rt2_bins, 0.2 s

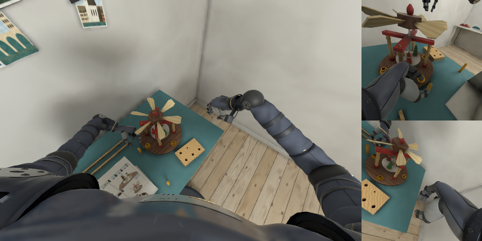R 521 -100 263, 5 -3 -100, 58 81 1, 30, tips 15 25 124, 24 69 125, 7 70 126, -9 40 65, -21 39 60. L 375 316 88, -55 -45 -70, -64 77 0, 15, tips 15 -25 124, 15 -68 125, 7 -43 74, -10 -40 66, -21 -39 60. Base. Camera 119 11 818, 52 8 -85, 15 -99 0

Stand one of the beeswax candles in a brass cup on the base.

0 128 128 128 128 128 128 177 128 128 128 128 128 128 128 128 128 128 128 128 128 128 128 128 128 127 128 128 128 214 128 128 128 128 128 128 128 128 128 128 128 128 128 128 128 128 128 128
